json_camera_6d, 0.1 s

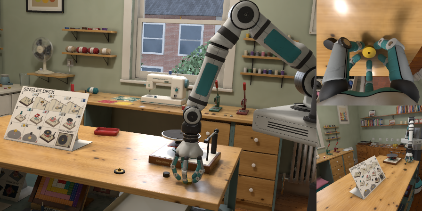R 116 282 1400, -5 98 17, 29 18 -94, 48, tips 0 -32 146, 30 -10 146, 19 26 146, -18 25 146, -31 -10 146. Base. Camera 538, 5 -98 -17
{"arm": {"position": [0.116, 0.282, 1.400], "rotation": [0.955, 0.001, 0.296, 0.291, 0.181, -0.939], "gripper": 0.048, "thumb": [0.000, -0.032, 0.146], "index": [0.030, -0.010, 0.146], "middle": [0.019, 0.026, 0.146], "ring": [-0.018, 0.025, 0.146], "little": [-0.031, -0.010, 0.146]}, "base": [0.000, 0.000, 0.000]}

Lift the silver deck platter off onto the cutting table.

{"arm": {"position": [0.116, 0.282, 1.400], "rotation": [0.955, 0.001, 0.296, 0.291, 0.181, -0.939], "gripper": 0.051, "thumb": [0.000, -0.033, 0.146], "index": [0.032, -0.011, 0.147], "middle": [0.020, 0.027, 0.146], "ring": [-0.019, 0.026, 0.146], "little": [-0.033, -0.011, 0.146]}, "base": [0.000, 0.000, 0.000]}
